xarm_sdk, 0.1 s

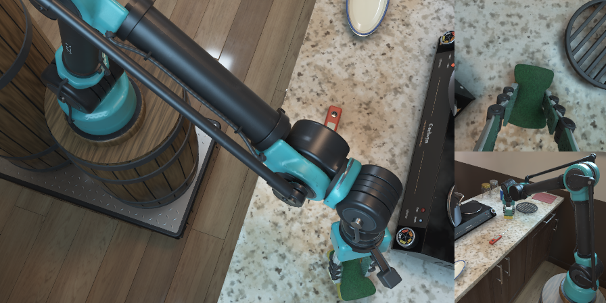R 847 -253 29, 21 -28 -94, -86 -51 -4, 42. Camera 649 -373 905, -10 29 -95, 95 32 0
arm.set_servo_cartesian([847.2, -252.6, 29.5, -177.4, -20.2, -60.1])
arm.set_gripper_position(308)

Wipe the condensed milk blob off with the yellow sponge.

arm.set_servo_cartesian([853.8, -263.2, 25.1, -177.5, -20.2, -60.1])
arm.set_gripper_position(294)
